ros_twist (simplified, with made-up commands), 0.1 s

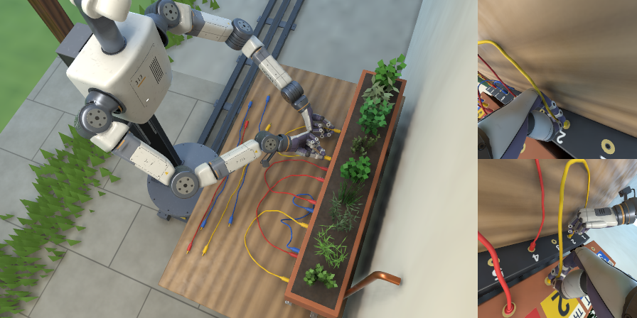R 717 68 142, 98 -9 -16, -1 84 -54, 0, tips 16 43 123, 25 49 125, 6 48 123, -10 43 56, -22 41 51. L 709 249 38, 98 13 -15, 0 75 66, 0, tips 13 -41 123, 22 -46 124, 4 -57 127, -10 -43 56, -22 -42 51. Base. Camera 799 -553 1422, -26 35 -90, 91 40 -10

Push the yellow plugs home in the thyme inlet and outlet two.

right_twist: {linear: {x: 0.027, y: -0.002, z: -0.005}, angular: {x: 0.00, y: 0.00, z: 0.00}}
right_gripper: {position: 0.000}
right_thumb: {thumb_x: 0.000, thumb_y: 0.000, thumb_z: 0.000}
right_index: {index_x: 0.000, index_y: 0.000, index_z: 0.000}
right_middle: {middle_x: 0.000, middle_y: 0.000, middle_z: 0.000}
right_ring: {ring_x: 0.000, ring_y: 0.000, ring_z: 0.000}
right_little: {little_x: 0.000, little_y: 0.000, little_z: 0.000}
left_twist: {linear: {x: 0.023, y: 0.002, z: -0.002}, angular: {x: 0.00, y: 0.00, z: 0.00}}
left_gripper: {position: 0.000}
left_thumb: {thumb_x: 0.000, thumb_y: 0.000, thumb_z: 0.000}
left_index: {index_x: 0.000, index_y: 0.000, index_z: 0.000}
left_middle: {middle_x: 0.000, middle_y: 0.000, middle_z: 0.000}
left_ring: {ring_x: 0.000, ring_y: 0.000, ring_z: 0.000}
left_little: {little_x: 0.000, little_y: 0.000, little_z: 0.000}
cmd_vel: {linear: {x: 0.000, y: 0.000}, angular: {z: 0.00}}
